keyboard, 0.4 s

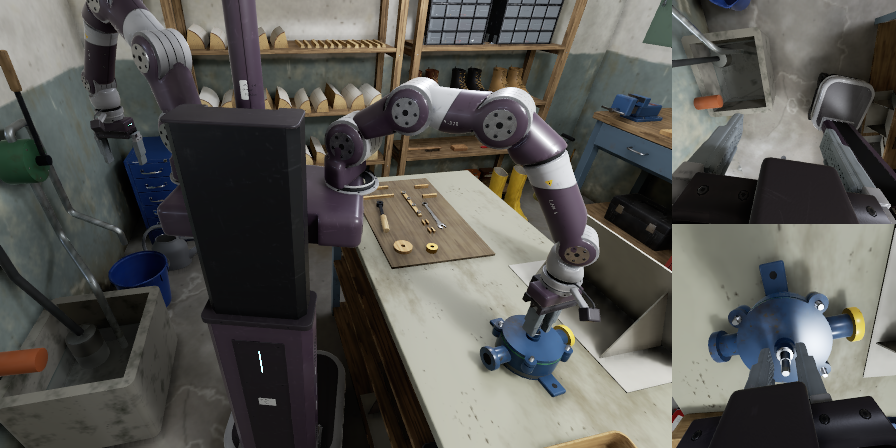R 453 616 518, 0 100 -1, 95 0 30, 29. L -626 453 995, 0 100 0, 100 0 -8, 94. Base. Camera 716, 1 56 83, 100 -2 0

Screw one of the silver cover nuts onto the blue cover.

R> a2 r54 w18
